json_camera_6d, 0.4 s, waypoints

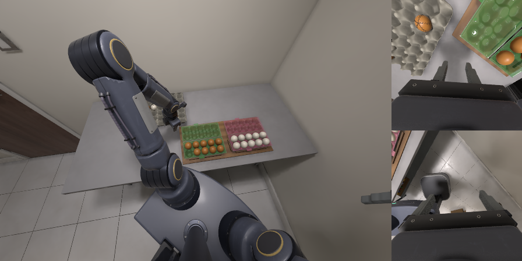R 529 223 346, 0 53 85, 82 49 -30, 110. L -140 -25 784, -10 43 90, 61 74 -28, 44. Base. Head 35 58. Camera 1568, 0 -53 -85
{"right": {"position": [0.529, 0.223, 0.346], "rotation": [0.574, -0.694, 0.434, 0.819, 0.488, -0.302], "gripper": 0.110}, "left": {"position": [-0.140, -0.025, 0.784], "rotation": [0.783, -0.520, 0.340, 0.613, 0.737, -0.284], "gripper": 0.044}, "base": [0.000, 0.000, 0.000], "head": [0.611, 1.013]}

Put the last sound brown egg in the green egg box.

{"right": {"position": [0.528, 0.223, 0.346], "rotation": [0.574, -0.695, 0.433, 0.819, 0.487, -0.303], "gripper": 0.110}, "left": {"position": [-0.248, -0.114, 0.840], "rotation": [0.909, -0.344, 0.234, 0.413, 0.814, -0.409], "gripper": 0.044}, "base": [0.000, 0.000, 0.000], "head": [0.610, 1.013]}
